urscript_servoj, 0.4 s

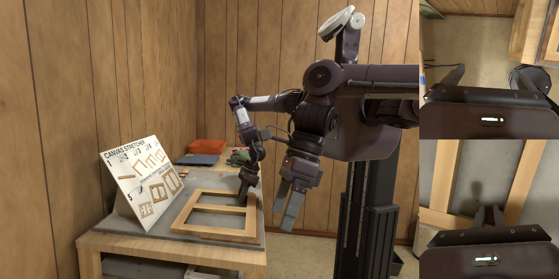R joints 90 55 -124 133 -59 -41 -15, 347 -199 30, 32 -3 -95, -9 -100 0, 18. L joints 109 71 -100 126 -84 -9 -60, 452 291 213, 34 5 -94, -39 -90 -19, 110. Torso joints 791. Base. Camera 703 688 444, -24 -96 -17, -97 24 0
servoj([1.5747, 0.9600, -2.1690, 2.3289, -1.0221, -0.7180, -0.2553]) # right
rq_move(213) # right
servoj([1.9019, 1.2432, -1.7459, 2.2062, -1.4626, -0.1522, -1.0523]) # left
rq_move(0) # left
set_torso([0.791])
set_base([0.000, 0.000, 0.0000])

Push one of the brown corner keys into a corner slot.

servoj([1.5640, 0.9604, -2.1741, 2.3524, -1.0318, -0.7419, -0.2331]) # right
rq_move(255) # right
servoj([1.9026, 1.2450, -1.7455, 2.2088, -1.4633, -0.1522, -1.0515]) # left
